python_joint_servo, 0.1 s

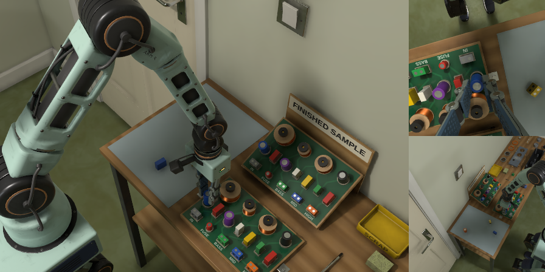R joints 14 34 -2 125 3 21 -18, 403 -104 67, 0 0 -100, 1 100 0, 23. Torso joints 391. Base. Camera -57 -614 1131, 42 48 -77, 74 -67 -1
arm.servo_j([0.251, 0.599, -0.027, 2.183, 0.055, 0.358, -0.318])
arm.gripper.move(0.023)
torso.move(0.391)
base.move(0.000, 0.000, 0.000)

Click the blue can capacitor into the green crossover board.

arm.servo_j([0.252, 0.605, -0.026, 2.182, 0.055, 0.354, -0.318])
arm.gripper.move(0.000)
